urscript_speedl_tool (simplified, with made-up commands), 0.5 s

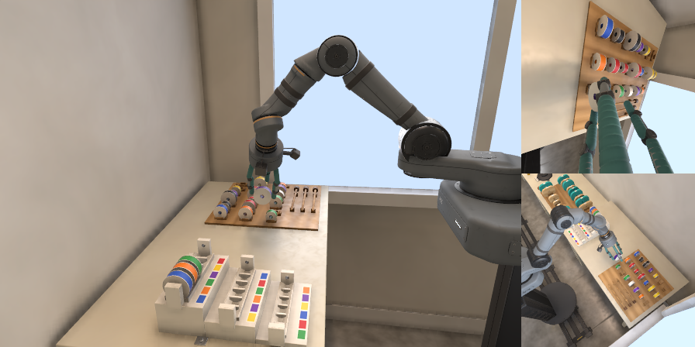R -1 425 1096, -5 85 52, -72 -39 58, 69. Base. Camera 556, -1 32 95, 100 3 0

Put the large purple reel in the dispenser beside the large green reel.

speedl(in_tool([0.193, -0.045, -0.138, -0.08, 0.06, 0.06]), a=5)
rq_move(127)
set_base([0.000, 0.000, 0.000])
